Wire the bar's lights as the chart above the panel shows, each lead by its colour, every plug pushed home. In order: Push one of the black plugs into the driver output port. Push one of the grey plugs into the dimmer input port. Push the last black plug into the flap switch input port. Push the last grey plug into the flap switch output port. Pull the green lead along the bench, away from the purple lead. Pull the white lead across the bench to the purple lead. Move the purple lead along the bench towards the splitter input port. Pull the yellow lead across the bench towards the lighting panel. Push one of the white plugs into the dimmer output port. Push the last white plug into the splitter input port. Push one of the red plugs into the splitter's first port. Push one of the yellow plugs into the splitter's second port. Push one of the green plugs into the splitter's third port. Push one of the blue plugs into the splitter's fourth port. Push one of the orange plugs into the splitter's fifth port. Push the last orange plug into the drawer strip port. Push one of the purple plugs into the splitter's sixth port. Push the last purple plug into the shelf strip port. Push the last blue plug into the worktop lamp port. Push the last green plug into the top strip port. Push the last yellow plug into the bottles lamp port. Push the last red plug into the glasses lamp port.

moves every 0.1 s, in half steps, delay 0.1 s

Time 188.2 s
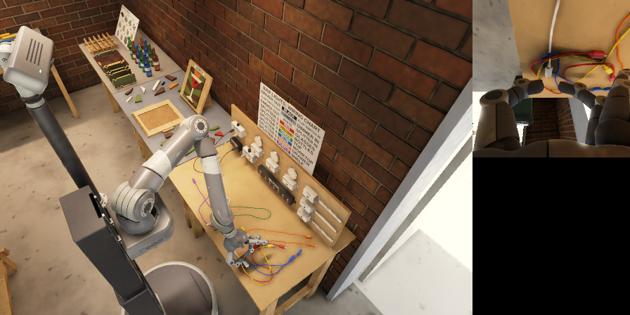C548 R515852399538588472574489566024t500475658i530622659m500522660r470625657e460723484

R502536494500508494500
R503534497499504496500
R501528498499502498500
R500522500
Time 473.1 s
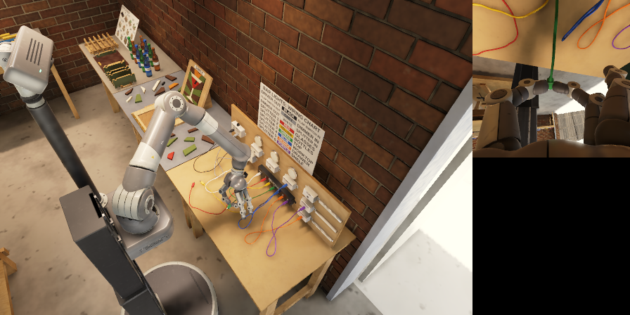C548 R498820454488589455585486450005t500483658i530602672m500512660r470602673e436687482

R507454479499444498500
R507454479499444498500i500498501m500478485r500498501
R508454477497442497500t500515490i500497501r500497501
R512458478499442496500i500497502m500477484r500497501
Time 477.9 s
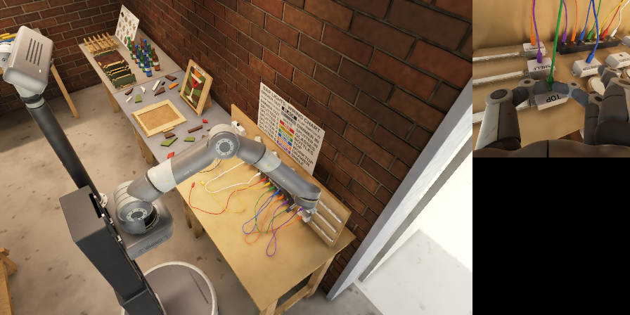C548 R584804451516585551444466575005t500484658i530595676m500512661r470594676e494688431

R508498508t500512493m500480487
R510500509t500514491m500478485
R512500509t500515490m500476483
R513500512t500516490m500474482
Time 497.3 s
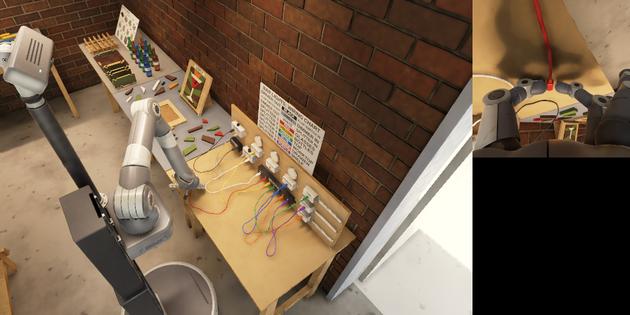C548 R440863516499589545402490518013t500480658i530624658m500517660r470620661e411707493

Rr500505496
hold
Rt500504500m500496500
Rt500505500i500501499
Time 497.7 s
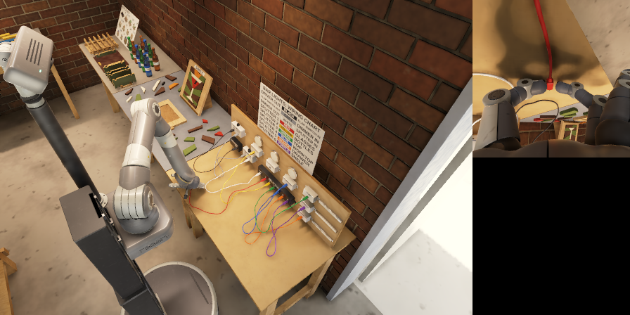C548 R440863516499589545402490518013t500481658i530623658m500517660r470623658e410707493

Rm500495500
Rt500501500m500499500
Rt500503498i500500499m500493496r500500499
Rt500507495i500497503m500487492r500497503
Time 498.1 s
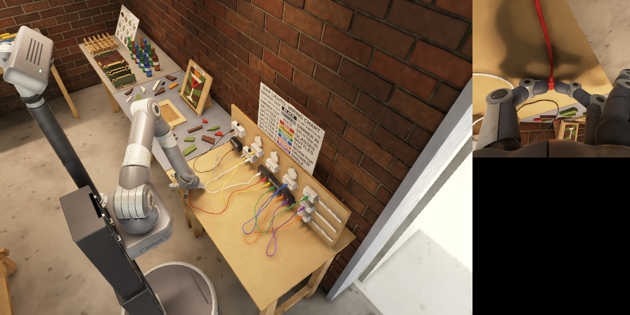C548 R440862516499589545402490518007t500484658i530622659m500514660r470622659e410707493

Rt500505497i500496504m500490495r500496504
Rt500506497i500497502r500497502
Ri500497502m500490495r500497502
Rt500507496i500497502m500489494r500497502
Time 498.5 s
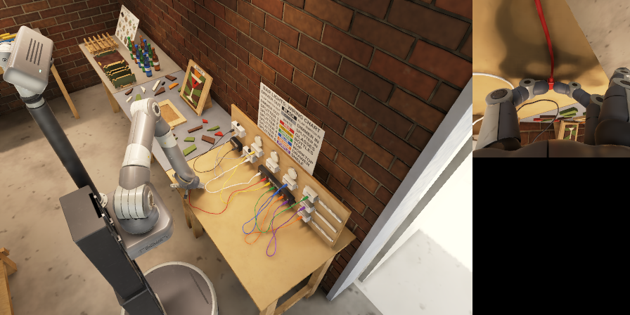C548 R440862516499589545402490518006t500484658i530614666m500513659r470614666e410707493

Ri500498502r500498502
R500498500i500498501r500498501
R501482498i500499501r500499501
R501462498i500497502r500497502
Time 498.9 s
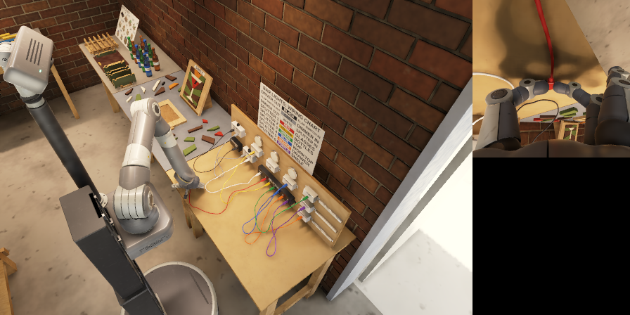C548 R440861516499589545402490518006t500484658i530610669m500513659r470610669e410705493

R505448497i500495503r500495503
R513440491500504500500i500497502r500497502
R531436477501510504500t500508496i500498501m500487494r500498501
R549434461502516507500i500498501r500498501
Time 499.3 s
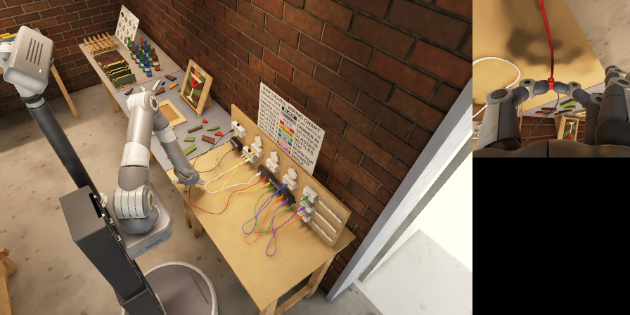C548 R443848514500589546403489521006t500484658i530606671m500513660r470606671e413692488

R569434448502520509500t500510495m500485492e562438467
R582436439504524509500t500511493i500497501m500483489r500497501e572442461
R587436436505526512500t500512492i500497501m500481488r500497501e582444455
R588438438505528512500t500514491i500497501m500479487r500497501e582446447
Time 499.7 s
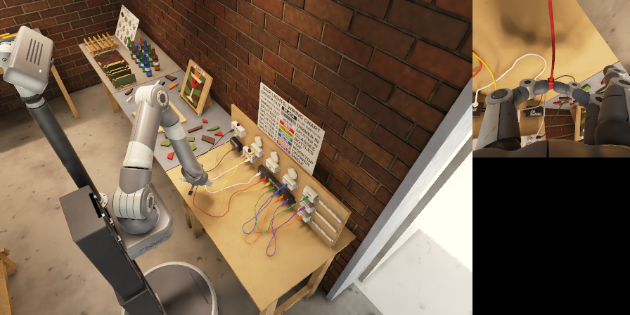C548 R459834501502588548409482537005t500484658i530602673m500513660r470602673e429679480

R595442444505528512500i500496502r500496502e581450443
R599448451507528512500t500515491m500478486
R608452466509528513500m500477485
R615458478509528515500i500498501m500478486r500498501
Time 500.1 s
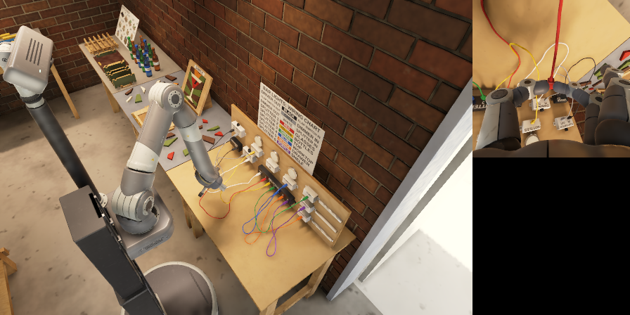C548 R481822491505585552421471555005t500485658i530598675m500513660r470598675e446670467

R620466492511528515500t500514491i500497501m500478487r500497501e568492454
R621474503513526514500t500510493i500495502m500483490r500495502e563506465
R619480510513524514500t500510494m500485491e561516471
R616484516513524512500t500511493m500482489
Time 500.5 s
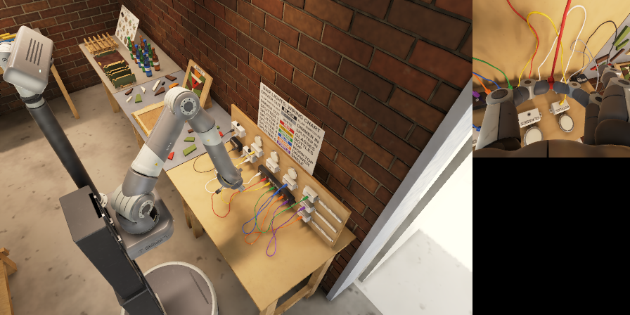C548 R508815491507581558438458566005t500485658i530594677m500513661r470594677e461670458

R605492525512522509500t500513492i500499500m500480488
R591500532511516507500t500514491i500501500m500478486r500501500
R577508539507512504500t500516489m500475483
R566512542505508503500m500474482
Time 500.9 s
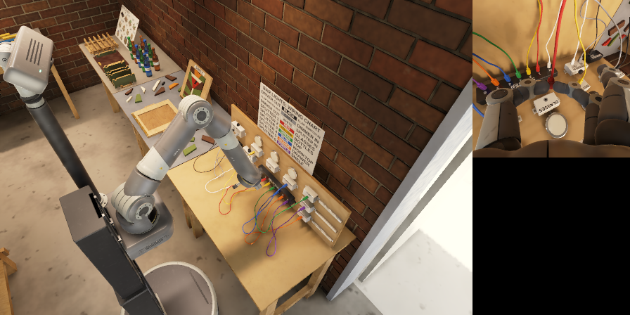C548 R529815497510577563449449570005t500485658i530595677m500513661r470595677e471677455

R551514536504506501500
R536512528504504501500e513530512
R518506517
R506502508t500515490i500499500m500476484r500499500
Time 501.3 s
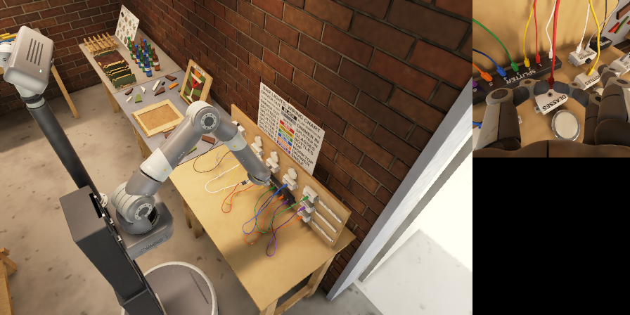C548 R537818504510576565452447570005t500485658i530595677m500513661r470595677e475683457

Rt500512492i500498500m500481488r500498501
Rt500509494i500497501m500486492r500497501
Rt500508495m500487493
Ri500501500r500500499
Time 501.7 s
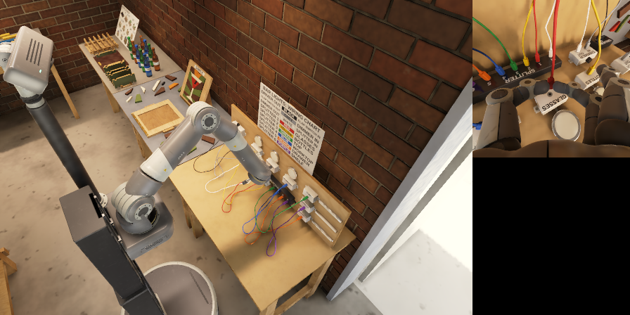C548 R538818504511575565452447570005t500485658i530592677m500513661r470592678e475684457

R499500502r500502499
R509498506500496500500
R518498509499490502500
R522498510
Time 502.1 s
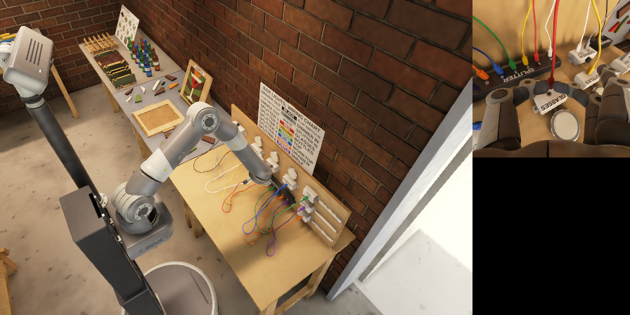C548 R539817505508576565450447568005t500485658i530594677m500513661r470594677e476685457

R522498512
R515498512
R512500509
R509502506
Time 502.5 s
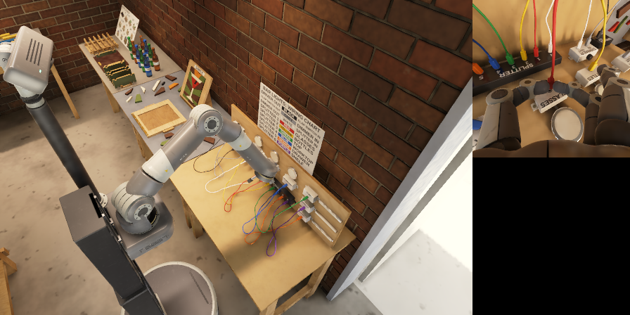C548 R543817507507576565450447568005t500485658i530594677m500513661r470594677e477687457

R507502506
R507500506
R507498506
R507498506
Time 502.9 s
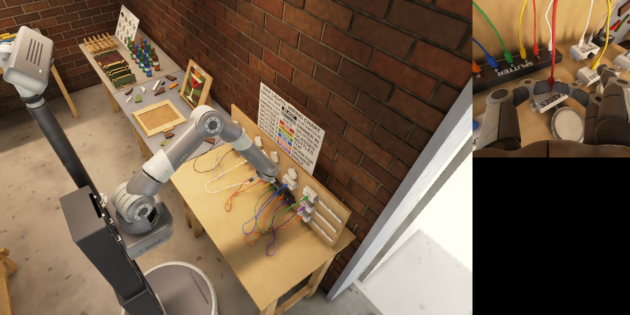C548 R544817509507576565449447568005t500485658i530594677m500513661r470594677e478688457

R509498506t500510494i500501499m500484491r500501500
R511498507t500511493m500482489
R511498507t500513492m500479487
R510498509t500514491m500477485
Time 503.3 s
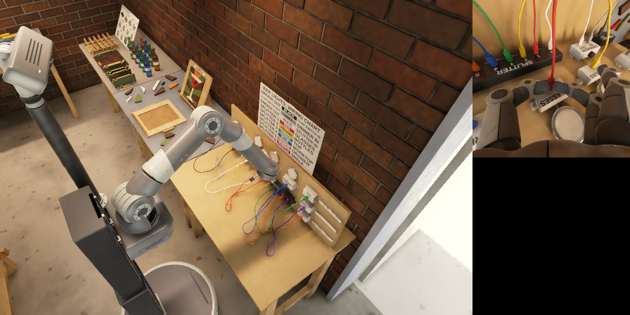C548 R545817509507576565450447568005t500485658i530594676m500513661r470595676e478689457

R512498509t500516490m500475483
R514500510m500474482
R513500512
R515500514501500498500
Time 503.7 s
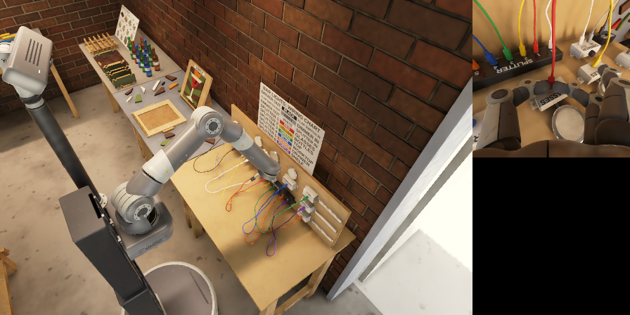C548 R546817510507576565450447568005t500485658i530594676m500513661r470595677e478689457

R515500514
hold
hold
hold
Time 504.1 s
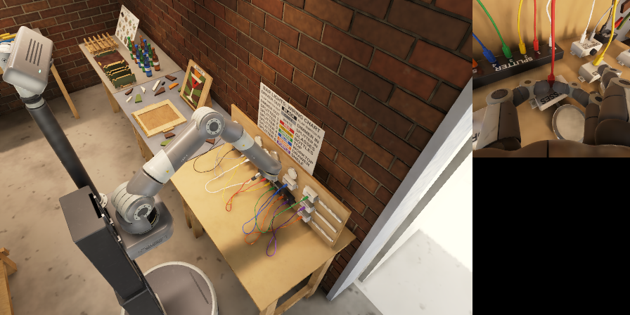C548 R547817510507576565449447568005t500485658i530594676m500513661r470595677e478690457

hold
R505498505t500509495m500486492
R501498504t500499500m500499500
Rt500498500m500501500
R499498502t500497500m500503500
R487488486t500496500m500505500
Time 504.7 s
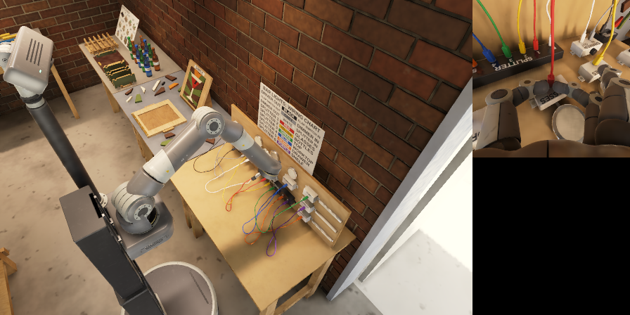C548 R548817511507576565449447568007t500483658i530594676m500513661r470595677e478690457

R477472469t500493500i500509496m500508500r500508496
R469460453496500499500t500489500i500519490m500512500r500517491
R462454440490498497500i500520488r500522486
R455448428480496497500i500516489r500518487
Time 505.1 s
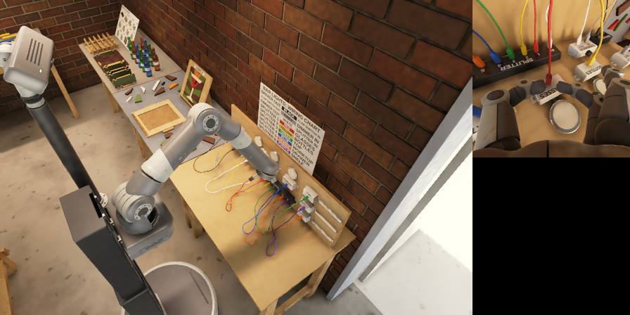C548 R542811503508577563449449569025t500475658i530608670m500523661r470607671e473679454

R447444418472496495500i500512491m500502499
R443442411467496493500t500499500i500509493r500508494e410424497
R442442406465498493500t500498500m500502500r500505496e404430496
R444442407465498493500t500491502i500502498m500510503e402434489
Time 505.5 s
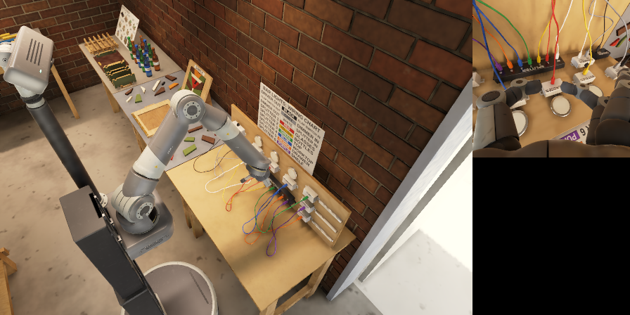C548 R531799484511588547445466576033t500471658i530623659m500527660r470623659e455662452

R443442409462498494500t500496500m500503500r500501499e403440485
R446446414464500495500t500493503i500501499m500509506e405450484
R451450419466502495500t500493505m500508508
R459462434472502497500t500489513m500513515
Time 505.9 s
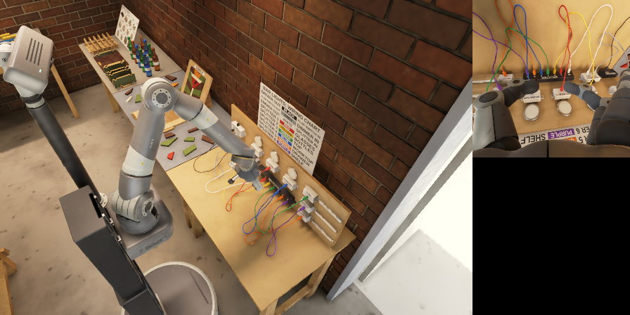C548 R519786464516596525443489581048t500464660i530624657m500536665r470624657e435650447

R471472453480502499500t500481515m500513510
R486486474488502499500t500482511m500515507
R498496491494500500500t500488505
hold
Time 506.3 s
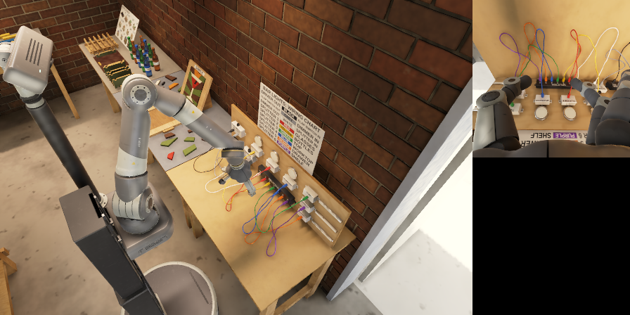C548 R513781455518598513444499583085t500445676i530625657m500553678r470624657e428648446

hold
Rt500500499
hold
hold
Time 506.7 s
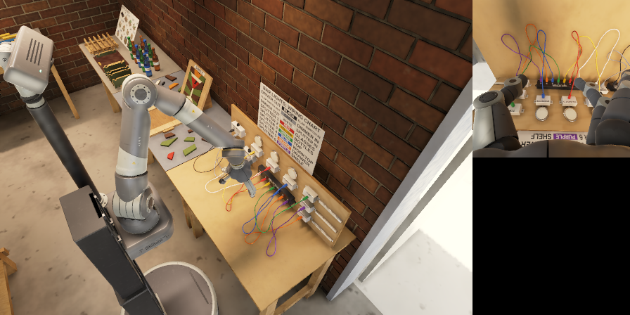C548 R513781455517598512444500583092t500441676i530625657m500557678r470624657e428648446

R500500500
hold
hold
hold
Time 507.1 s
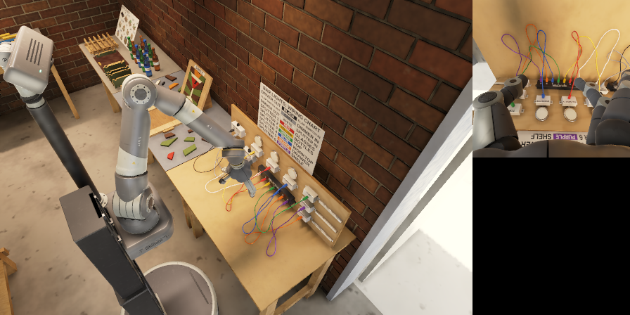C548 R513781455517598512444500583092t500442676i530625657m500557678r470624657e428648446

hold
hold
hold
hold
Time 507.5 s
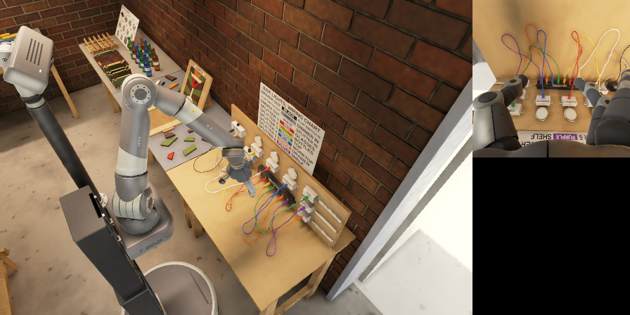C548 R513781455517598512444500583092t500442676i530625657m500557678r470624657e428648446

done
